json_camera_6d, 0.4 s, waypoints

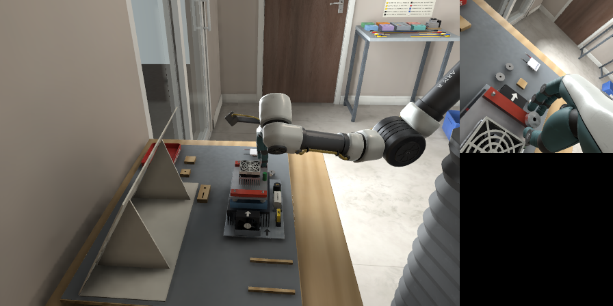R 97 17 957, 2 85 52, 3 -52 85, 23, tips 15 27 124, 24 65 125, 7 66 125, -10 40 65, -22 40 59. Base. Camera 1466, -2 -85 -52
{"arm": {"position": [0.097, 0.017, 0.957], "rotation": [-0.999, 0.004, 0.037, 0.029, -0.519, 0.854], "gripper": 0.023, "thumb": [0.015, 0.027, 0.124], "index": [0.024, 0.065, 0.125], "middle": [0.007, 0.066, 0.125], "ring": [-0.010, 0.040, 0.065], "little": [-0.022, 0.040, 0.059]}, "base": [0.000, 0.000, 0.000]}

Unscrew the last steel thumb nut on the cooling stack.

{"arm": {"position": [0.097, 0.017, 0.957], "rotation": [-0.999, 0.009, 0.035, 0.025, -0.519, 0.854], "gripper": 0.018, "thumb": [0.015, 0.032, 0.124], "index": [0.024, 0.060, 0.125], "middle": [0.007, 0.062, 0.125], "ring": [-0.010, 0.040, 0.066], "little": [-0.021, 0.040, 0.060]}, "base": [0.000, 0.000, 0.000]}
